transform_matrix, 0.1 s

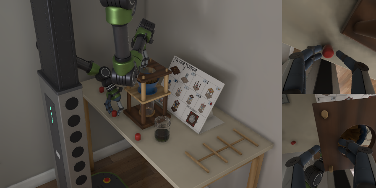R 373 74 308, 0 -5 -100, 0 -100 5, 48, tips 0 -33 144, 12 33 146, -12 32 147. L 216 104 29, 0 0 -100, 36 -93 0, 36, tips 0 27 146, 12 -26 147, -12 -26 146. Base. Camera -596 -1386 1170, 48 71 -52, 83 -56 0
right matrix: 1.000 -0.003 -0.002 0.373 -0.003 -0.999 -0.046 0.074 -0.002 0.046 -0.999 0.308; gripper: 0.048; thumb: 0.000 -0.033 0.144; index: 0.012 0.033 0.146; middle: -0.012 0.032 0.147
left matrix: 0.932 0.362 0.001 0.216 0.362 -0.932 0.000 0.104 0.001 0.000 -1.000 0.029; gripper: 0.036; thumb: 0.000 0.027 0.146; index: 0.012 -0.026 0.147; middle: -0.012 -0.026 0.146
base: 0.000 0.000 0.000

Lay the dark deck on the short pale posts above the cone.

right matrix: 1.000 -0.029 -0.004 0.370 -0.030 -0.998 -0.046 0.062 -0.003 0.046 -0.999 0.343; gripper: 0.056; thumb: 0.000 -0.037 0.145; index: 0.012 0.036 0.146; middle: -0.012 0.036 0.147
left matrix: 0.932 0.362 0.002 0.216 0.362 -0.932 0.000 0.105 0.002 0.001 -1.000 0.022; gripper: 0.027; thumb: 0.000 0.022 0.146; index: 0.012 -0.021 0.147; middle: -0.012 -0.021 0.146
